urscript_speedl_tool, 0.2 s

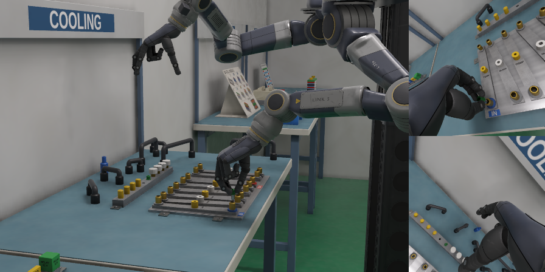R -135 91 1572, 0 100 0, -100 0 4, 96, tips 15 -12 123, 23 106 124, 6 106 125, -10 40 66, -21 39 60. L 71 366 1313, 0 100 0, 100 0 -2, 4, tips 15 -37 124, 24 -55 126, 7 -56 126, -10 -42 59, -21 -41 54. Base. Camera 440, 0 18 98, 100 0 0

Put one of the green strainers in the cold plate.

speedl(in_tool([0.000, 0.000, 0.000, 0.00, 0.00, 0.00]), a=5) # right
rq_move(0) # right
set_thumb([0.000, 0.000, 0.000]) # right
set_index([0.000, 0.000, 0.000]) # right
set_middle([0.000, 0.000, 0.000]) # right
set_ring([0.000, 0.000, 0.000]) # right
set_little([0.000, 0.000, 0.000]) # right
speedl(in_tool([0.005, -0.004, 0.001, 0.04, -0.04, 0.00]), a=5) # left
rq_move(254) # left
set_thumb([0.000, 0.000, 0.000]) # left
set_index([0.000, 0.000, 0.000]) # left
set_middle([0.000, 0.000, 0.000]) # left
set_ring([0.000, 0.000, 0.000]) # left
set_little([0.000, 0.000, 0.000]) # left
set_base([0.000, 0.000, 0.00])
